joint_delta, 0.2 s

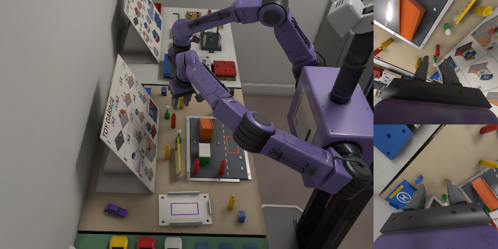R joints 148 -1 -15 90 30 -69 -60, 540 -340 123, 0 0 -100, -88 48 0, 52. L joints 110 -7 79 58 -38 -92 27, 535 -145 146, 9 -20 -98, 89 45 -1, 36. Torso joints 634. Base. Camera 549 908 1058, -3 -72 -69, -100 -1 6

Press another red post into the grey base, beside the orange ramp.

R500499501500500499501500 L468444471425465559502500 B500500500
